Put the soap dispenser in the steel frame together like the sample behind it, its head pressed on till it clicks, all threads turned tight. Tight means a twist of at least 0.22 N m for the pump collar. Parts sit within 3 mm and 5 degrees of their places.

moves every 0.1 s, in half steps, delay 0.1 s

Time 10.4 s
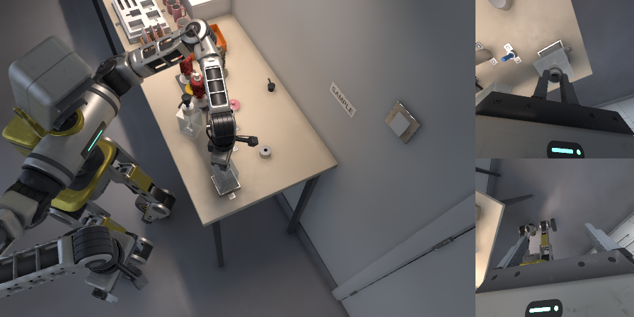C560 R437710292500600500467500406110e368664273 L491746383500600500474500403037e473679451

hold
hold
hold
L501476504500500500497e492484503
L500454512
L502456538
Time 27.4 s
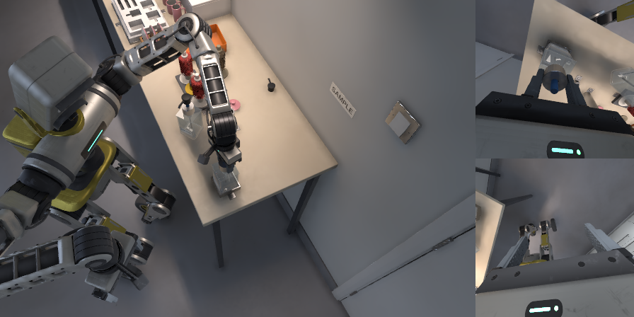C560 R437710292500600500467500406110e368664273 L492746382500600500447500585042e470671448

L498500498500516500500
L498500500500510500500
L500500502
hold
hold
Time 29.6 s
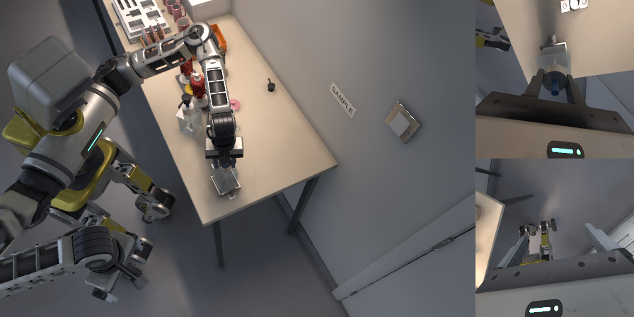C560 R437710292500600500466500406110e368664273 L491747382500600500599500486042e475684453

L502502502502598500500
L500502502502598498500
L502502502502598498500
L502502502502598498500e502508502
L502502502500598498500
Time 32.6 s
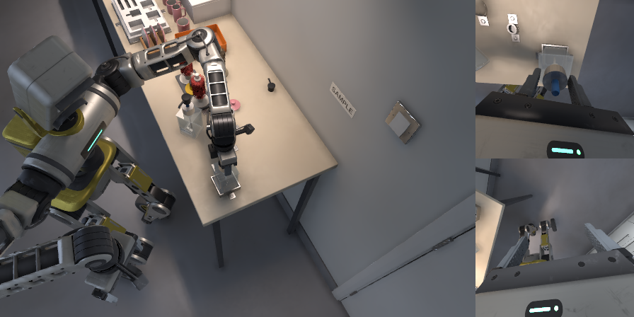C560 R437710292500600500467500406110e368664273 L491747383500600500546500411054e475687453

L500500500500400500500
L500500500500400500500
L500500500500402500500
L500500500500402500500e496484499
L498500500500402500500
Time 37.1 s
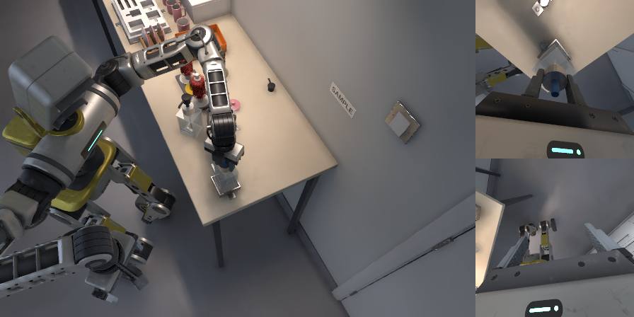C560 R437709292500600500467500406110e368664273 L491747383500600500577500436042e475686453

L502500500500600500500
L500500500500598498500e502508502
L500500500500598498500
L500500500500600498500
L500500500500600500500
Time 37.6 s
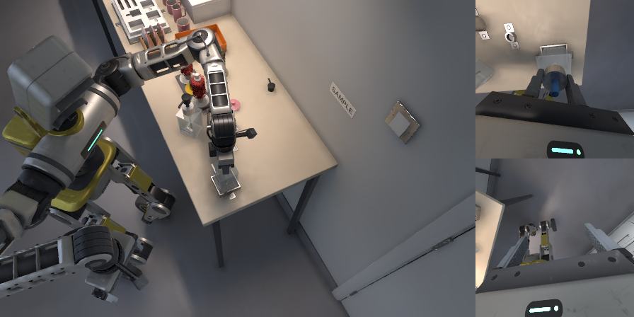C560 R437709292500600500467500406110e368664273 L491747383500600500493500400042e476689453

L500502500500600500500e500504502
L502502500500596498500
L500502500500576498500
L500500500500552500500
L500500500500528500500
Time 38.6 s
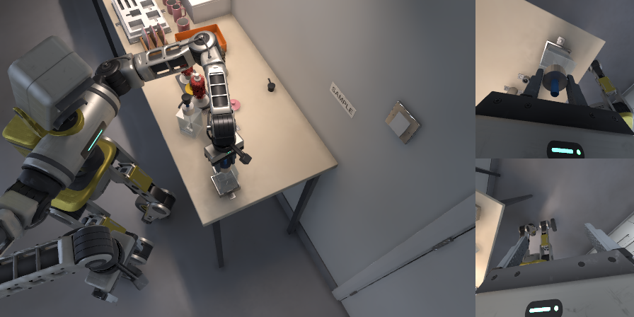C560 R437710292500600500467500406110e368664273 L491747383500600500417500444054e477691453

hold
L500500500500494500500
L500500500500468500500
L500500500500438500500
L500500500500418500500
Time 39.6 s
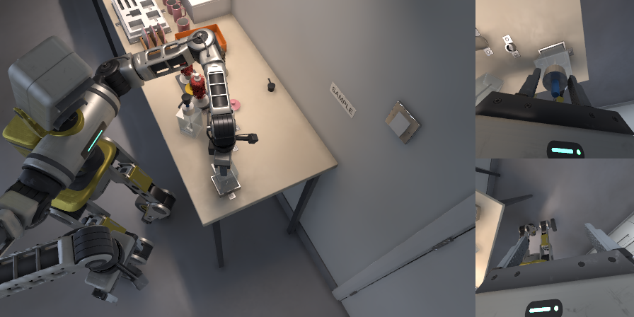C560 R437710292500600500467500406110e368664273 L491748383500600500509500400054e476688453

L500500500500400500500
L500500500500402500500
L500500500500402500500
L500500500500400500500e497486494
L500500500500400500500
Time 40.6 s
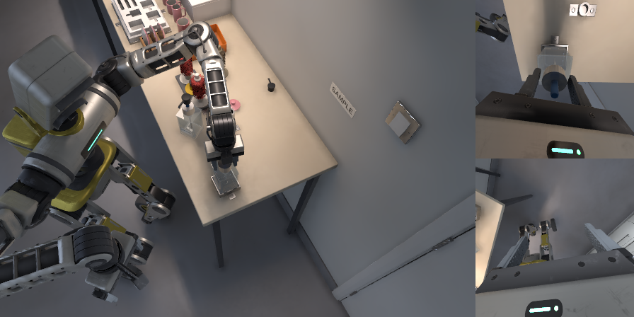C560 R437709292500600500467500406110e368664273 L491748383500600500591500541054e474681452

L500500500500402502500e493482495
L500500500498400500500
L500498500500400500500
L500500500500402500500
L502500498500402500500
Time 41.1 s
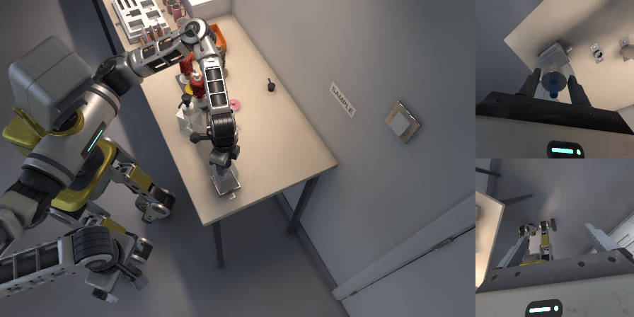C560 R437710292500600500467500406110e368664273 L491747383500600500520500598054e472676451

L500500500500400502500e491478493
L500500500500400500500
L500500500500406500500
L500500500500424500500
L500500500500448500500
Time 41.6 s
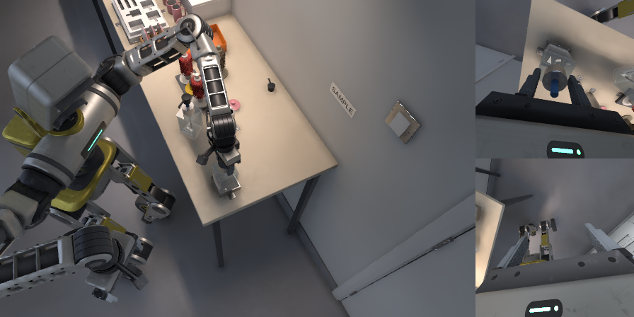C560 R437710292500600500467500406110e368664273 L491748383500600500435500576054e470671448

L500500500500474500500
hold
hold
L498500500500500500460
L498500500500500500460
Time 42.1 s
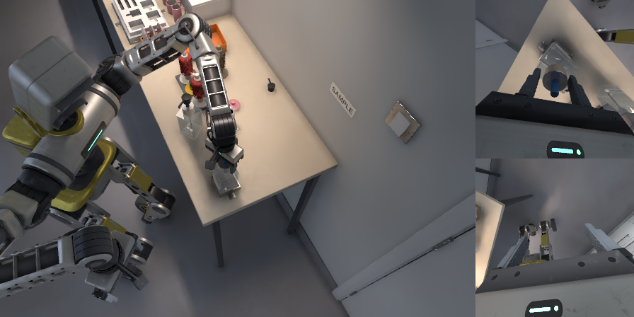C560 R437710292500600500467500406110e368664273 L491748383500600500422500563053e470671448

L500500500500500500460
L500500500500500500490
L500500500500506500490
L500500500500532500490
L500500500500562500500
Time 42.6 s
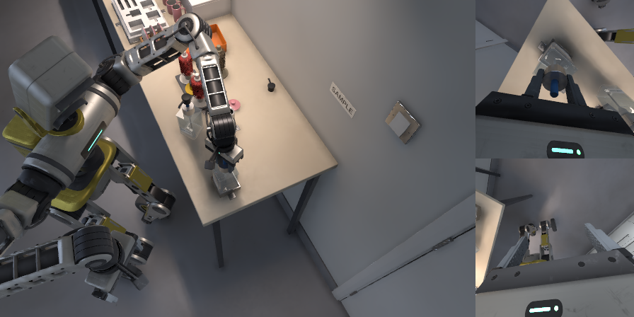C560 R437710292500600500467500406110e368664273 L491748383500600500426500567041e470672448

L500500500500582500500
L500500500500594500500e506514509
L500500500500598500500
L500500500500598500500
L500500500500598500500
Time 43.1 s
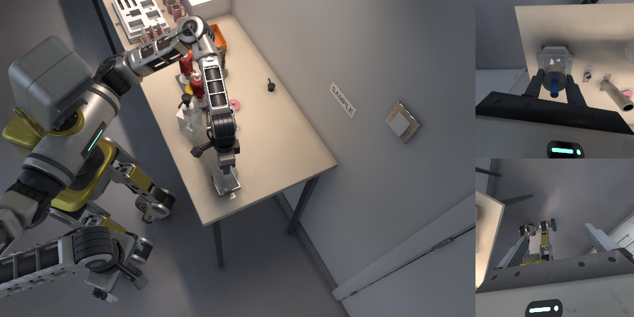C560 R437710292500600500467500406110e368664273 L491748383500600500499500600041e472676450

L500500500500600500500
L500500500500600500500e505512503
L500500500500600500500
L500500502500600498500
L500500502500598498500
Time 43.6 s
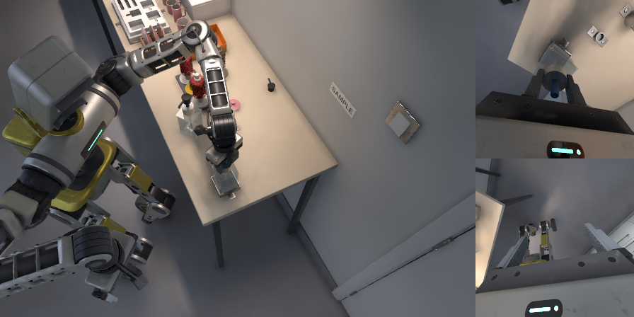C560 R437710292500600500466500406110e368664273 L491748382499600500581500559041e474681452

L500500500500598498500
L502500500502600498500e504510499
L502500500502600500500
L502500500500600498500
L500500502500600498500
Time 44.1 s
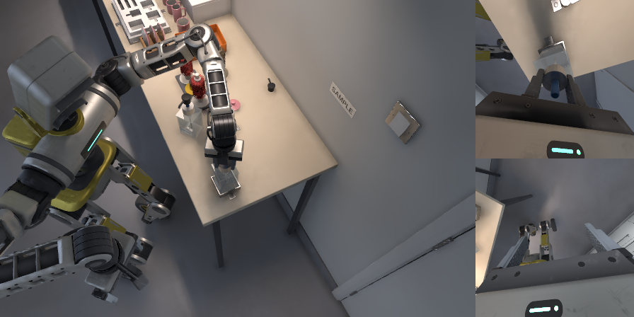C560 R437710291500600500466500406110e368664273 L491748382499600500595501469041e475685453

L500500500500598498500e500504502
L500502500500598500500
L502502500500600500500
L502500500500600498500
L500502500500600498500
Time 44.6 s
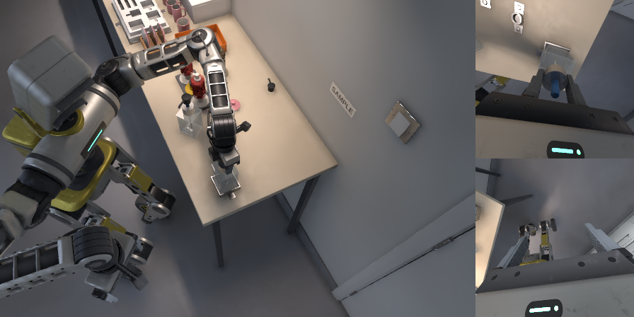C560 R437710292500600500467500406110e368664273 L491748383499600500530500405041e476688453

L500502500500600498500
L500502500500598500500e501506504
L500502500500598500500
L500502500500596500500
L500502500500576500500
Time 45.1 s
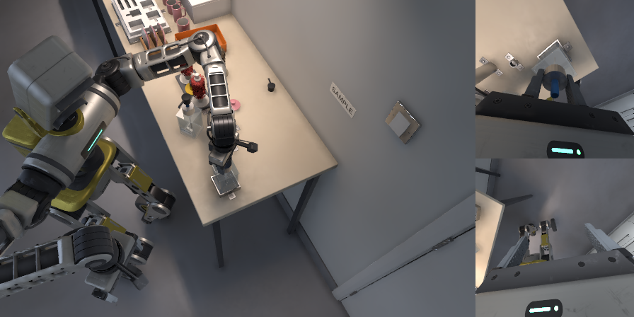C560 R437710292500600500467500406110e368664273 L491748383500600500440500420041e477691453

L502500500500552500500
L502500500500528500500
hold
hold
L500500500500500498512
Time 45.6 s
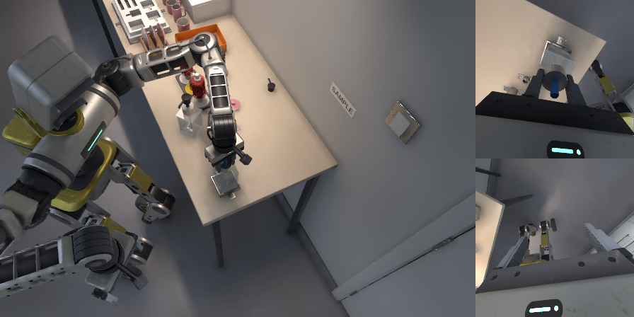C560 R437710292500600500467500406110e368664273 L491748383499600500417500444041e477692453

hold
hold
hold
L500500500500494500500
L500500500500468500500e498492500
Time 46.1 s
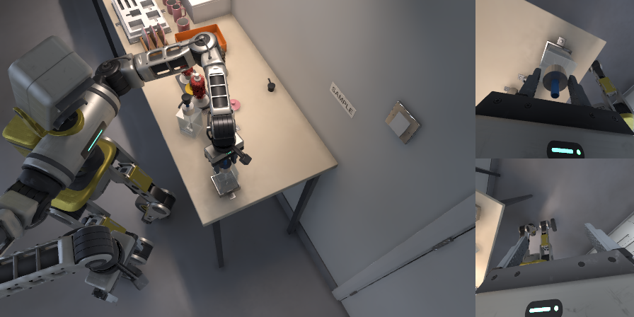C560 R437710292500600500467500406110e368664273 L491748383500600500417500444053e477692453

L500500500498436500500
L500500500498414500500
L500500500500402502500
L500500500500398502500e497486496
L500500498500398500500
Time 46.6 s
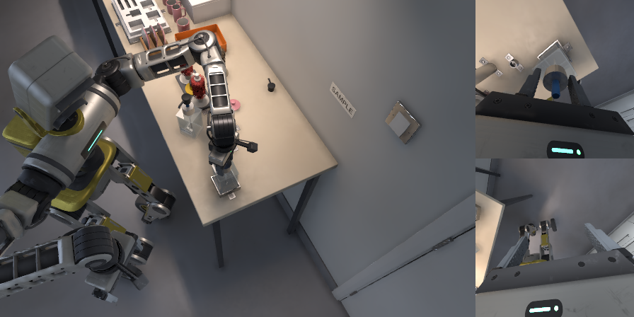C560 R437710292500600500467500406110e368664273 L491748383500600500475500403053e476689453

L500500500500396500500
L500500500500396500500
L500500500500396500500e496484499
L498500500498398500500
L500500500498398500500
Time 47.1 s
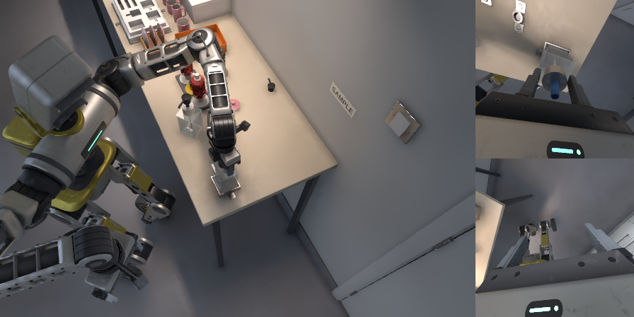C560 R437710292500600500467500406110e368664273 L491748383500600500567500426053e475686453

L500502500500396500500
L500500500500396502500e495482495
L500498500500396500500
L500500500500396500500
L500502500500398500500
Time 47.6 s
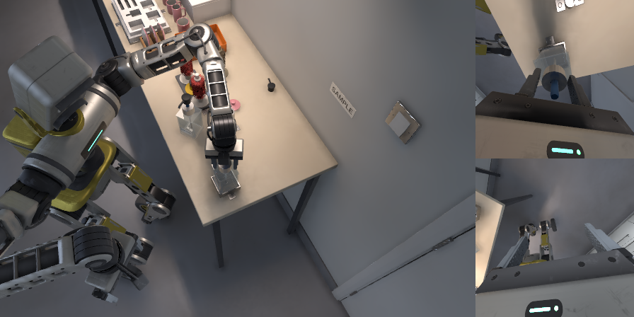C560 R437710292500600500467500406110e368664273 L491748383500600500599500515053e474682452

L500500500500398500500
L500498500500396500500e493480495
L500500500500396500500
L500500500500398500500
L500500500498398500500
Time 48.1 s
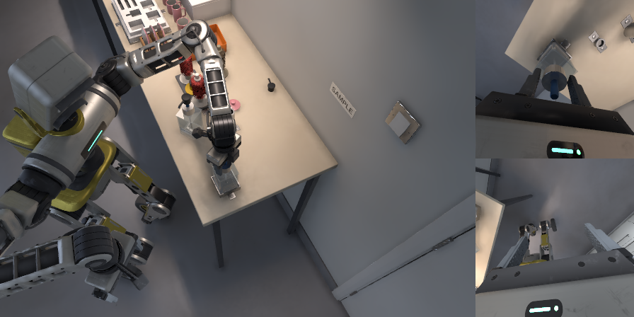C560 R437710292500600500467500406110e368664273 L491748383500600500542500591053e473678451

L500500500498396500500e493480493
L500500500500396502500
L500500500500398500500
L500500500500398500500
L500500500500400500500
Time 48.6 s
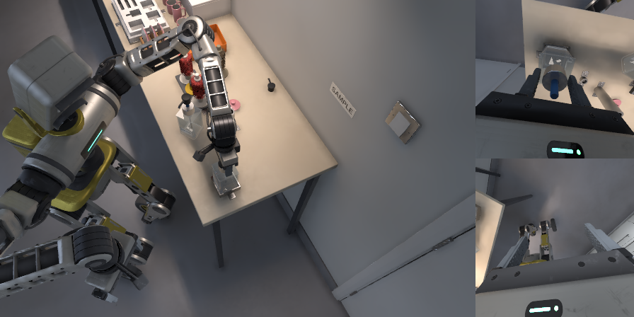C560 R437710292500600500466500406110e368664273 L491748383500600500448500585053e471673449

L500500500500420500500e490480489
L500500500500446500500
L500500500500472502500
hold
L500500500500500500500
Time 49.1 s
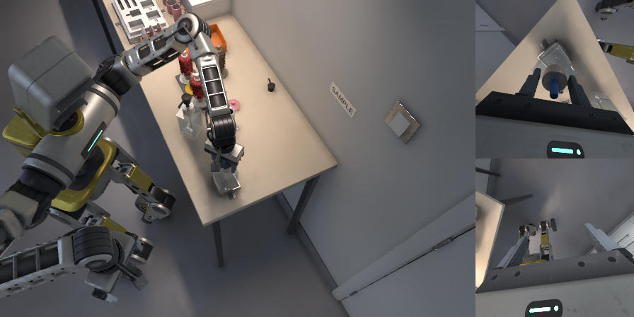C560 R437710292500600500467500406110e368664273 L491748383500600500411500545053e469670447

L498500500500500500483
hold
L500500500
hold
L500500500500506500494
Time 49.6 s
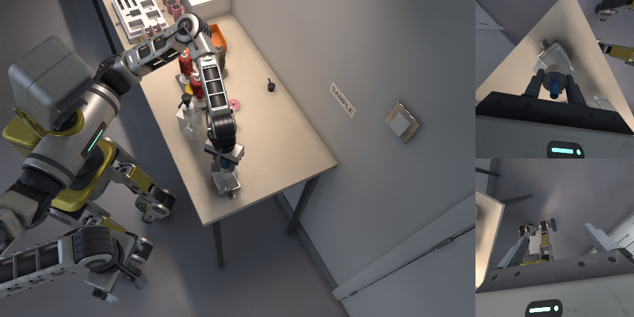C560 R437710292500600500467500406110e368664273 L491748383500600500411500545042e469670447

L500500500500532500500
L500500500500562500500
L500500500500584500500
L500500500500594500500
L500500500500598500500
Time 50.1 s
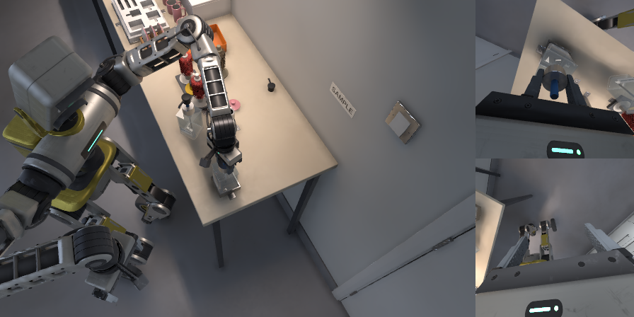C560 R437710292500600500467500406110e368664273 L491748383500600500452500588042e471674449

L500500500500598500500e505512507
L500500500500598500500
L500500500500600498500
L500500500500600500500
L500500500500600500500
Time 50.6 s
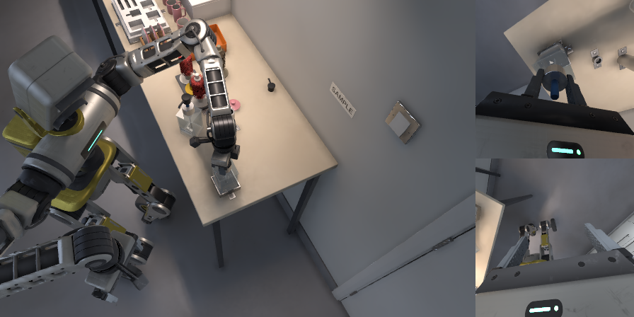C560 R437710292500600500466500406110e368664273 L491749383500600500544500590042e473679451

L500500500500600500500
L500500502500598498500e503510506
L500500502500598498500
L500500500500600500500
L502500500500600500500
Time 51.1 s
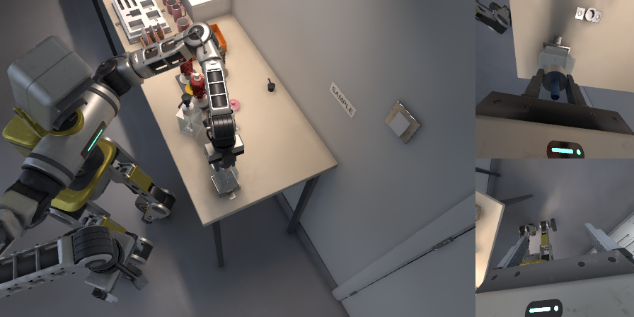C560 R437710292500600500466500406110e368664273 L491749383500600500599500517042e475683452

L502500500500600500500e502508502
L500500500500598498500
L500500500500598498500
L500500500500600500500
L502500500500600500500
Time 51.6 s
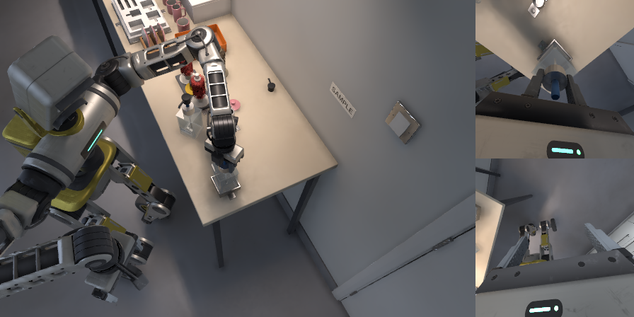C560 R437710292500600500467500406110e368664273 L491749383499600500571500430042e476687453

L500500500500600498500e502508502
L500500500500598498500
L500500500500598500500
L502500500500600500500
L502500500500600498500e500506502
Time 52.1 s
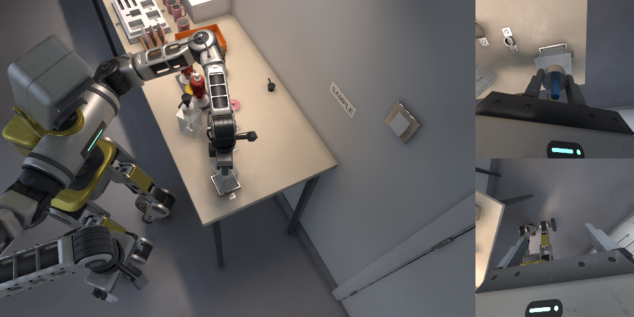C560 R437710292500600500467500406110e368664273 L491749383499600500485500401042e476690453

L500500500500596498500
L498502500500580500504
L498502500500556500504
L500502500500532500500
L500500500500512500504
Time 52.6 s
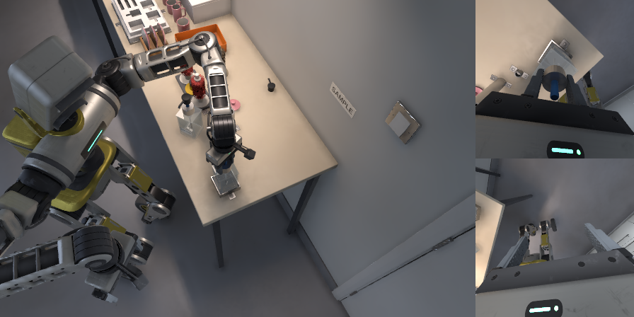C560 R437710292500600500467500406110e368664273 L491749382500600500432500427042e477692453

hold
hold
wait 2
L500500502500502500521
hold
L500500500
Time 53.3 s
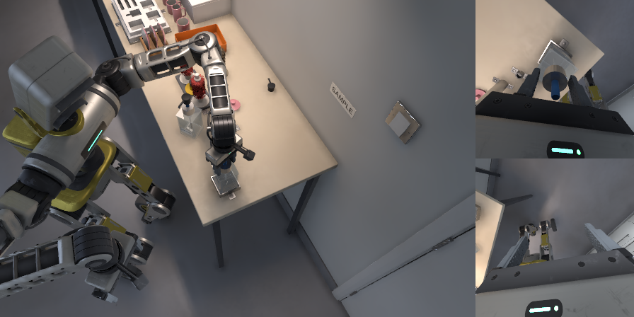C560 R437710292500600500467500406110e368664273 L491749383500600500431500428063e477692454

hold
hold
hold
L500476500500500500497
L500446500
L501416504500492500500e489458498
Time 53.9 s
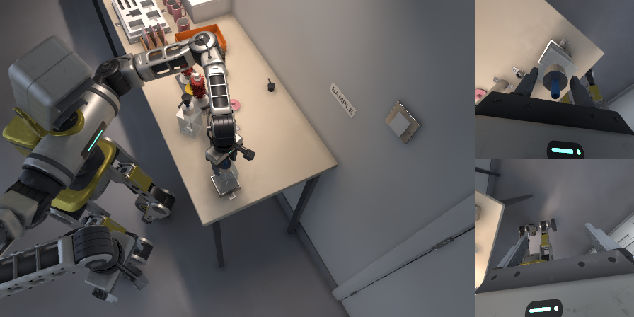C560 R437710292500600500467500406110e368664273 L491745383500600500431500428060e476689454

L504402512500480500500e484450503
L514422536500464500500
L525456565500452500500
L538500591500444502500
L542534606500442502500
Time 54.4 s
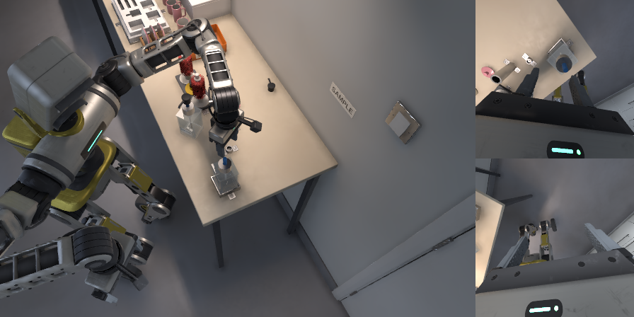C560 R437710291500600500467500406110e368664273 L496727393500600499456500410060e471683463

L545550612502442500500
L545552612502442500500e469528572
L543552610500442500500e468526564
L543548610500442500500
L545550612500442500500
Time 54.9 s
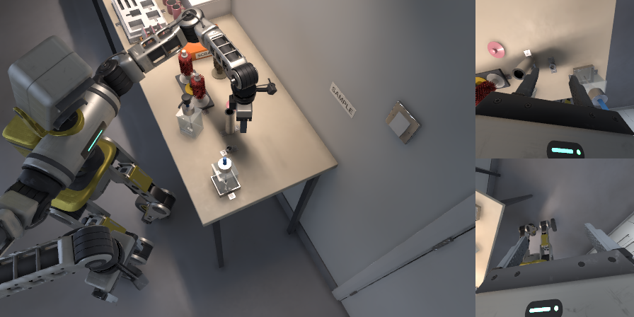C560 R437709292500600500467500406110e368664273 L508740424500600500511500401060e464692482

L545552612500442500500
L545550610502442500500
L545550610502442500500
L545550610500442500500
L543550612500442498500e493510509
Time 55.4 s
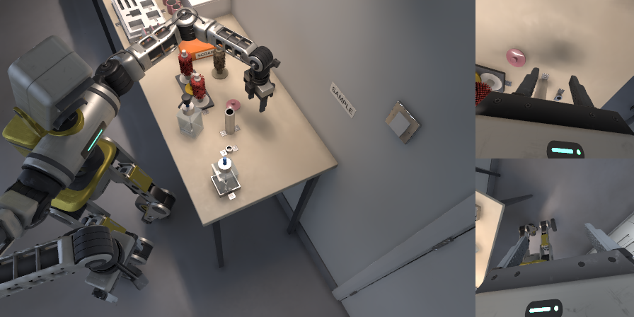C560 R437710292500600500466500406110e368664273 L521754455499600500563500422060e458700490

L545550612502442498500
L544548608502444500500
L541544597500452500500
L536538583500464498500
L526528560502480498500
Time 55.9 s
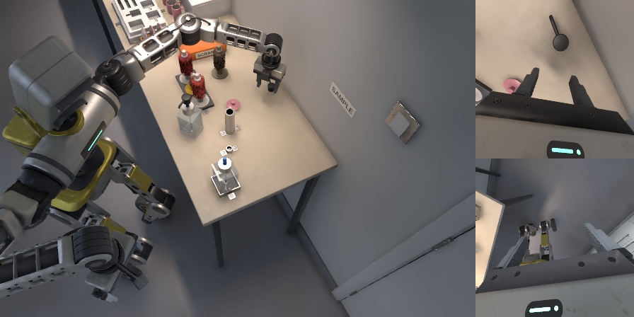C560 R437710292500600500467500406110e368664273 L533768484499600500593501463060e462704487

L516516536
L509508515500498500500
L505502505
hold
hold
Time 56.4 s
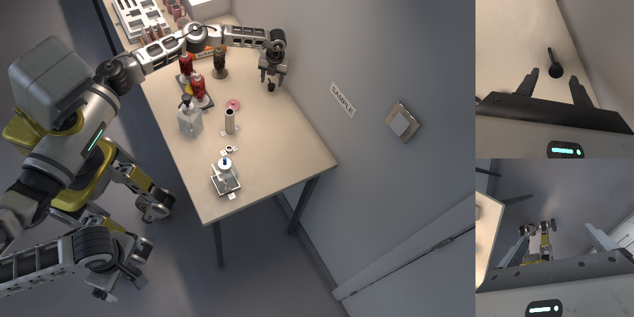C560 R437710292500600500467500406110e368664273 L536771492500600500595500469060e465706483

hold
hold
hold
L502516500500502500488
L504532499
L504534499
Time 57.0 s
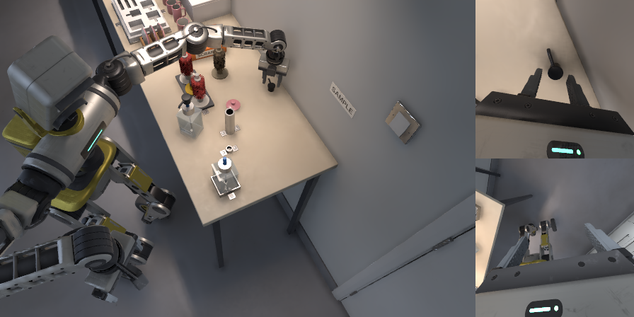C560 R437710292500600500467500406110e368664273 L536774491499600500595500468048e466708482

L502526500
L498514500
L500504500
hold
L500500500500500500460
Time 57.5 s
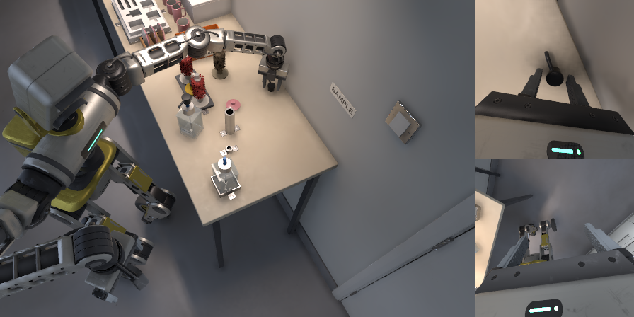C560 R437710292500600500467500406110e368664273 L536778491500600500595500468048e466710481

L500500500500500500460
L500500500500500500464
L500500500
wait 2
L500484498
L497464494
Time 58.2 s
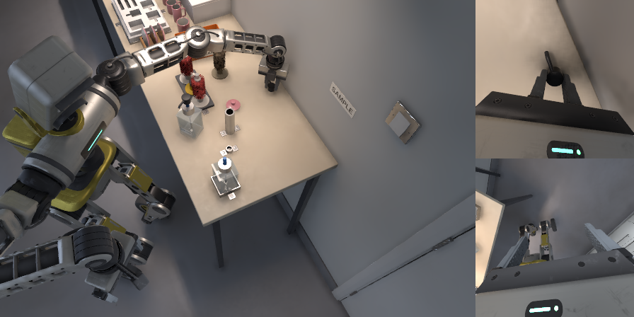C560 R437710292500600500467500406110e368664273 L536778491499600500595500468029e466709481

L493440481500492500500
L486424464500482500500
L476420439500470500500
L466428418500458500500
L462440405498450500500
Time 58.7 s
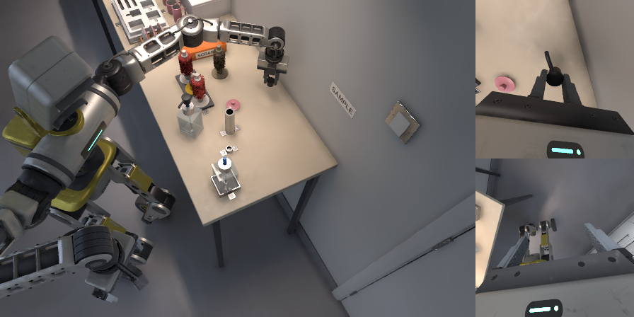C560 R437710292500600500466500406110e368664273 L532760481500600500599500485029e459700489

L458452395498448500500e486476511
L456460392498446502500
L456464392498446502500
L457466390498448502500
L457464390498448500500
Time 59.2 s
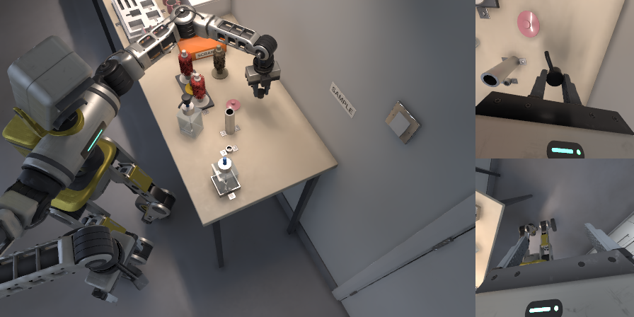C560 R437710292500600500466500406110e368664273 L520747452500600500594500534029e459695489

L457464392498446500500e519470470
L457464392498446502500
L457464392500448502500
L456464392500448500500
L456464394498446500500
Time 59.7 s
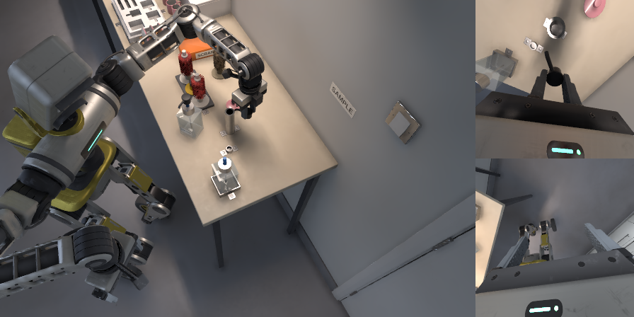C560 R437710292500600500467500406110e368664273 L508737422500600501566500575029e465687478

L458464394498446500500
L458464394498446500500e520456428
L458466395498448500500e516456424
L462474405500456500500e512466427
L468486420500466502500e509476436
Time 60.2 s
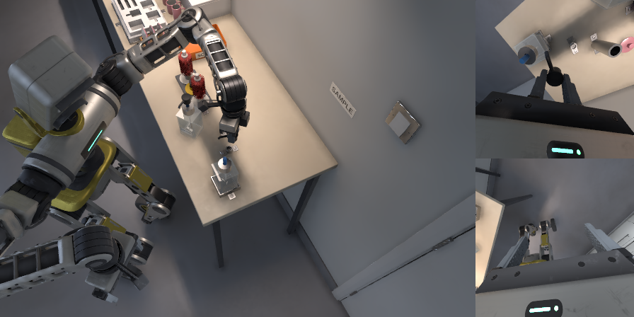C560 R437709292500600500466500406110e368664273 L495727393500600500522500597029e470676458

L479502447498480502500
L489514471498492500500
L496514488
L499506496
hold
